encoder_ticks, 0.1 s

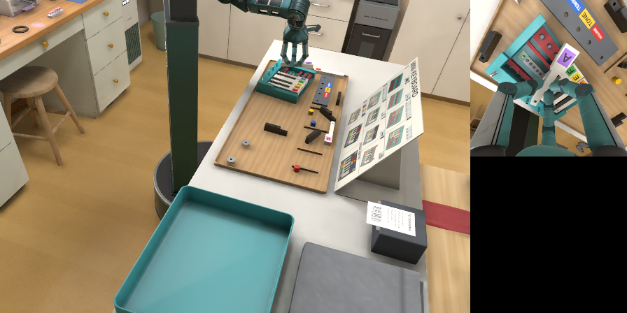R joints 38 -12 108 40 -104 74, 300 -79 881, 9 -3 -100, -29 -96 0, 9, tips 0 -18 152, 9 5 149, -8 5 149. Torso joints 827. Base. Camera -197 -1381 1575, 17 74 -65, 98 -17 7
2480,1910,3276,2502,866,2888,9,0,-18,152,9,5,149,-8,5,149,827,0,0,2048

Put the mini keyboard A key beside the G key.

2457,1890,3257,2539,985,3038,0,0,1,141,6,-6,145,-5,-7,145,827,0,0,2048
